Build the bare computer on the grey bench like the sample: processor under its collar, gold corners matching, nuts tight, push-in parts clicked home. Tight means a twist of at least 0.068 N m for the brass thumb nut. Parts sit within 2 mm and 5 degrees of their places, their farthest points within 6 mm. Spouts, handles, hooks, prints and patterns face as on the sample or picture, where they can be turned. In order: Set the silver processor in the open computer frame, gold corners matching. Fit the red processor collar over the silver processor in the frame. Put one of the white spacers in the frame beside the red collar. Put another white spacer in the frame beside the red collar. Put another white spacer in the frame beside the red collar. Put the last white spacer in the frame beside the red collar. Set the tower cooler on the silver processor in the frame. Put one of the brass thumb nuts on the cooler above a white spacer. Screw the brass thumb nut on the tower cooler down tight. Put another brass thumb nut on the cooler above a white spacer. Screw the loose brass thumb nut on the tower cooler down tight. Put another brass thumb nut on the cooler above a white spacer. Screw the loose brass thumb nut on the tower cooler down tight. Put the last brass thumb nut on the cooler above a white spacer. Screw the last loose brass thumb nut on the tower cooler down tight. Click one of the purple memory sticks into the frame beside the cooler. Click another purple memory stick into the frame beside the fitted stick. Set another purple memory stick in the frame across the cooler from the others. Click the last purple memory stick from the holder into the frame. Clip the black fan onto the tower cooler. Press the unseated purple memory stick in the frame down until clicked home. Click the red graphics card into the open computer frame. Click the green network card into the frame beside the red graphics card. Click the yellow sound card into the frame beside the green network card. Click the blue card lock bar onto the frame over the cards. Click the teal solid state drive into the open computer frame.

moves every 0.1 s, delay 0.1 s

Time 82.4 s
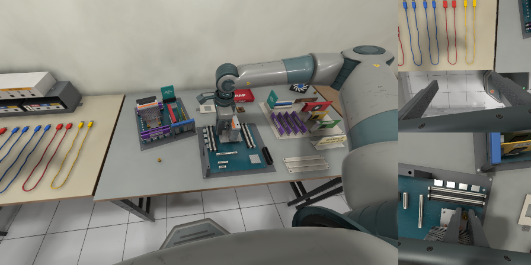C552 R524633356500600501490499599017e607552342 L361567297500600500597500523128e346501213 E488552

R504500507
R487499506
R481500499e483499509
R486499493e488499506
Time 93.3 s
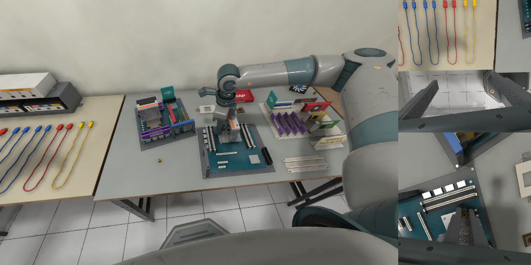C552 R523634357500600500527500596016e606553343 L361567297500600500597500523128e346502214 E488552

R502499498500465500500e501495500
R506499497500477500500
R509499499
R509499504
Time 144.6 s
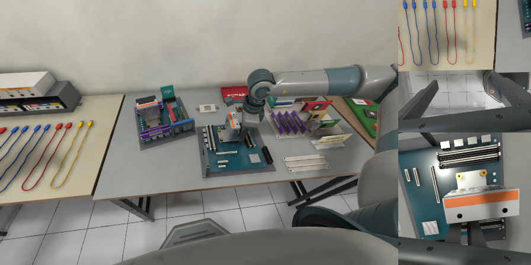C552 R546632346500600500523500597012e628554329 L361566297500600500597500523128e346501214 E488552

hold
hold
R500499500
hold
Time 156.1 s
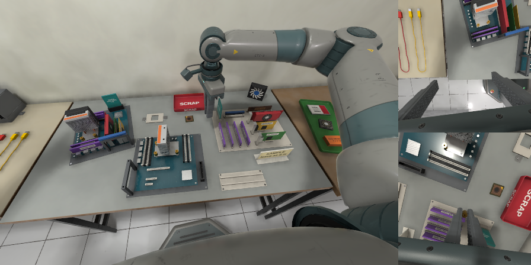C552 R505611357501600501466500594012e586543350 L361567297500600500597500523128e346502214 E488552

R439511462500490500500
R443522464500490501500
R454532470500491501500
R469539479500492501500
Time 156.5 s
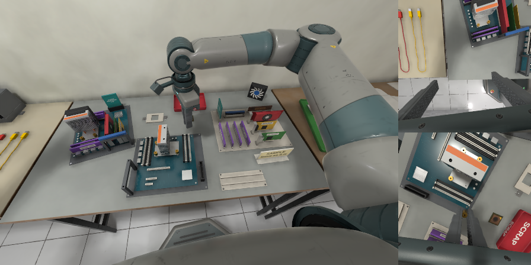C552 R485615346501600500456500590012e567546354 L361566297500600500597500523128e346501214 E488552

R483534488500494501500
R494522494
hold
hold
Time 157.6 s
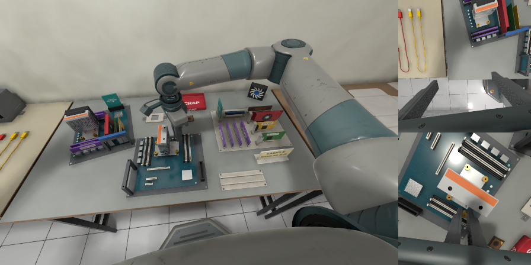C552 R479626342500600500451500587012e563552354 L361566297500600500597500523128e346501214 E488552

hold
R496508499
R493515498
R493516498
R496511499
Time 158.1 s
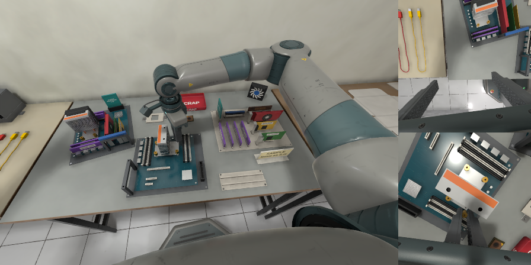C552 R477628342500600500451500587012e560555354 L361566297500600500597500523128e346501214 E488552

R499506499
R500503499
R501502499
R501502499
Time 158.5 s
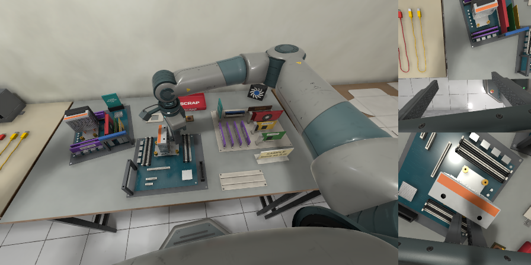C552 R477631341500600500451500587012e560556354 L361566297500600500597500523128e346501214 E488552

R501504499
R501504500500504500500
R501503500500523500500e499501500
R501502500500541500500
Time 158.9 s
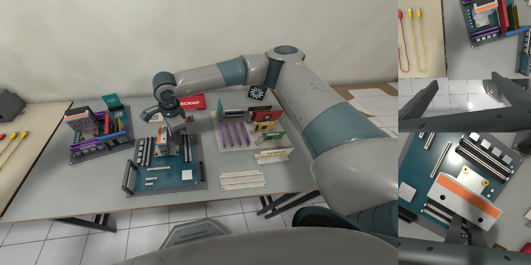C552 R477632341500600500453500588012e560556354 L361566297500600500597500523128e346501214 E488552

R501502500500540500500
hold
hold
hold
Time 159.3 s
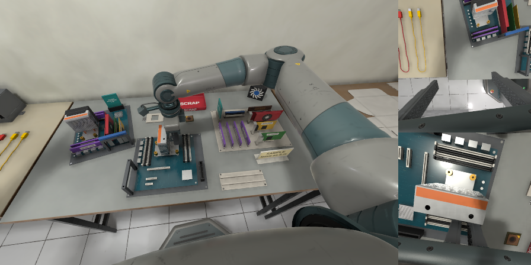C552 R476632342500600500488500599012e560557354 L361566297500600500597500523128e346501214 E488552

hold
hold
R501502500500501500510
R501502500500501500504
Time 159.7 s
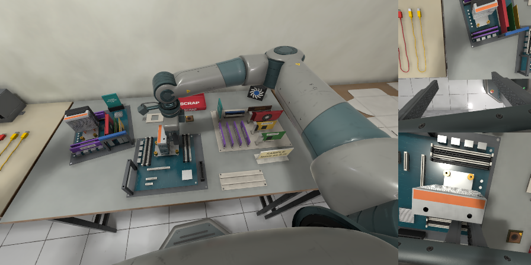C552 R476632342500600500490500599014e560557354 L361566297500600500597500523128e346501214 E488552

hold
hold
R503499498
R507499497
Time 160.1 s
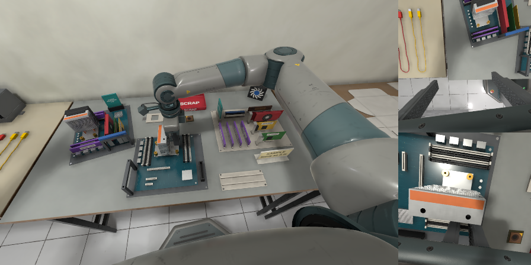C552 R477633341500600500490500600016e560557354 L361566297500600500597500523128e346501214 E488552

R509499499
R509499504
R501499506
R488499504
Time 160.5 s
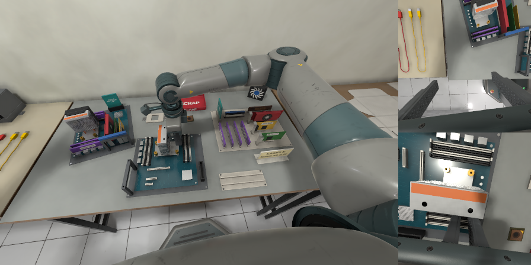C552 R479633342500600500490500600017e562557354 L361566297500600500597500523128e346501214 E488552

R482499499
R485499493
R498499492
R514499494
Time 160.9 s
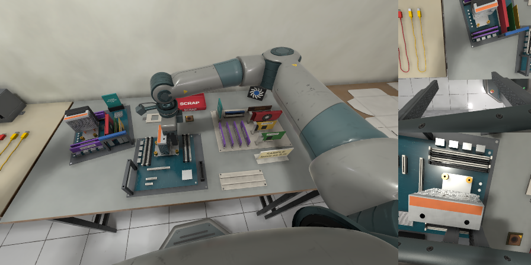C552 R475633341501600500490500600016e558557354 L361566297500600500597500523128e346501214 E488552

R521499500
R518499506
R504499507
R486499505
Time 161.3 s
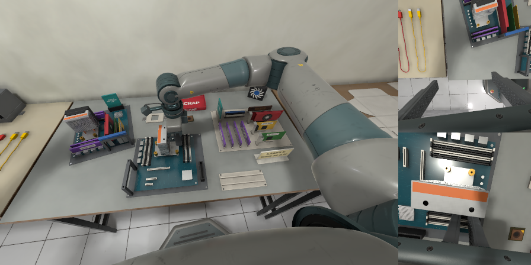C552 R479633342500600500490500600016e562557354 L361566297500600500597500523128e346501214 E488552

R480499499
R484499494
R498499492
R515499494
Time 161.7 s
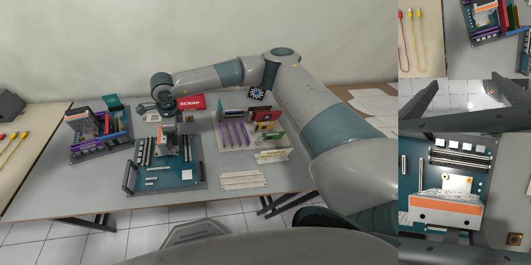C552 R475633341501600500490500600016e558558354 L361566297500600500597500523128e346501214 E488552

R522499499
R518499506
R503499507
R486499505
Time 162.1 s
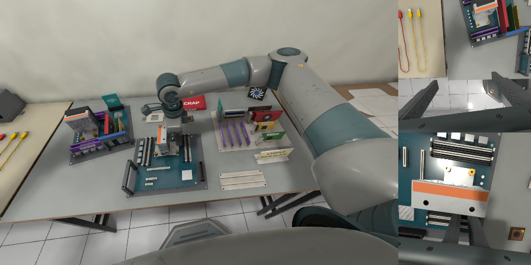C552 R479633342500600500490500600016e562558354 L361566297500600500597500523128e346501214 E488552

R480500499
R484499494
R498499492
R515499494
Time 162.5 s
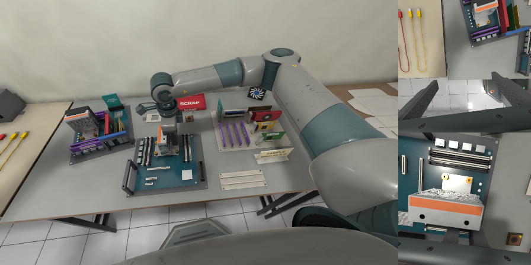C552 R475633341501600500490500600016e558558354 L361566297500600500597500523128e346501214 E488552

R522499500e520496500
R518499506
R503499507
R486499505
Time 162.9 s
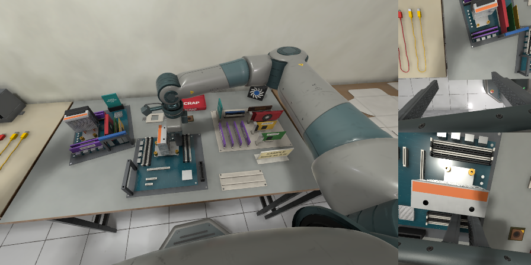C552 R479633342500600500490500600016e562557354 L361566297500600500597500523128e346501214 E488552

R480499499
R484499494
R498499492
R515499494
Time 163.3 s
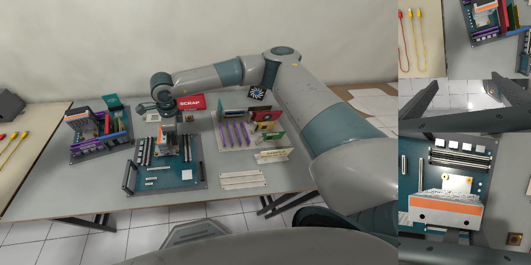C552 R474633341501600500490501600016e558557354 L361566297500600500597500523128e346501214 E488552

R522499500
R518499506
R503499507
R486499505
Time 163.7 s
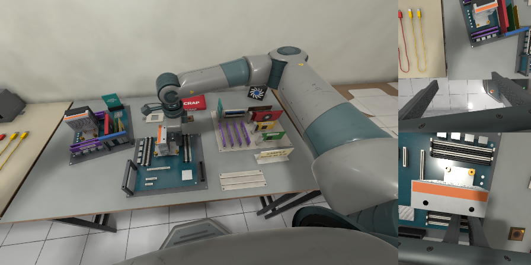C552 R479633342500600500490500600016e562557354 L361566297500600500597500523128e346501214 E488552

R480500499
R484499494
R498499492
R515499494
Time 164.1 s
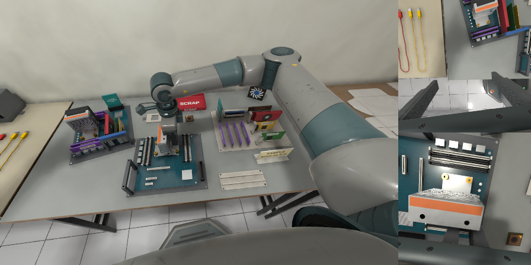C552 R474633341501600500490501600016e558557354 L361566297500600500597500523128e346501214 E488552

R522499500
R517499506
R503499507
R486499505
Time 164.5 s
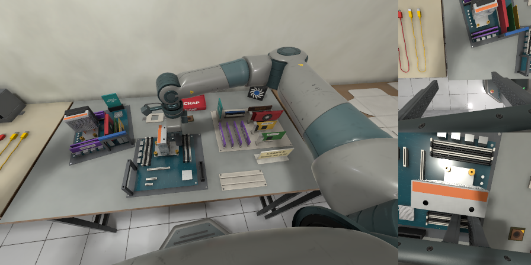C552 R479633342500600500490500600017e562557354 L361566297500600500597500523128e346501214 E488552

R480499499
R484499494
R498499492
R515499494
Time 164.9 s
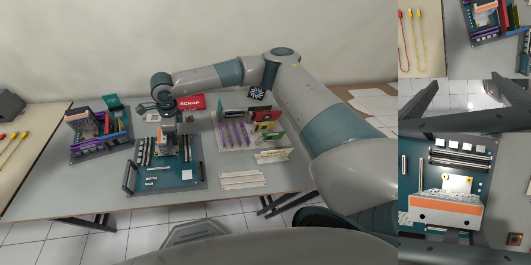C552 R474633341501600500490501600016e558557354 L361566297500600500597500523128e346501214 E488552

R522499500
R518499506
R503499507
R486499505
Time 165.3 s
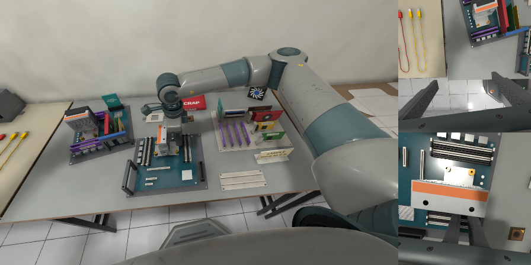C552 R479633342500600500490500600016e562557354 L361566297500600500597500523128e346501214 E488552

R480499499
R484499494
R498499492
R514499494e511497500
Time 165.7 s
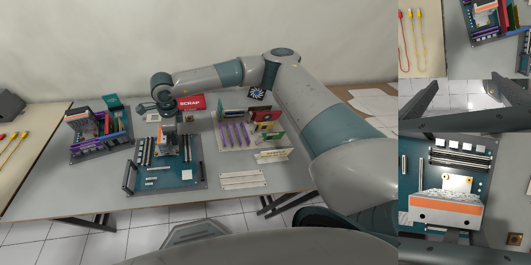C552 R474633341501600499490501600016e558558354 L361566297500600500597500523128e346501214 E488552

R522499500
R518499506
R504499507
R486499505
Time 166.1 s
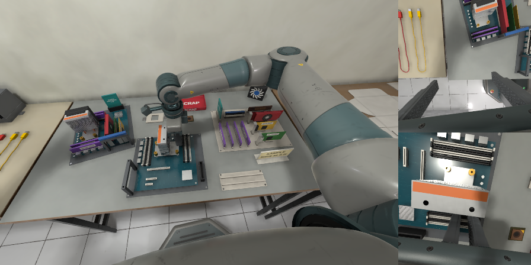C552 R479633342500600500490500600016e562557354 L361566297500600500597500523128e346501214 E488552

R479500499
R484499494
R498499492
R515499494
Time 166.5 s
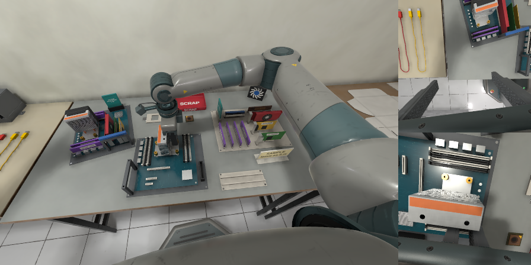C552 R475633341501600500490501600016e558557354 L361566297500600500597500523128e346501214 E488552

R521499500
R515499506
R504499506
R495499502
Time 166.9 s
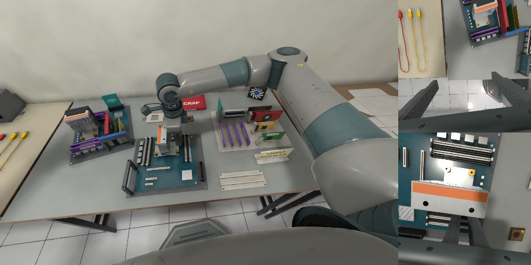C552 R479633342500600500490500600016e562557354 L361566297500600500597500523128e346501214 E488552

R492500497
hold
hold
hold
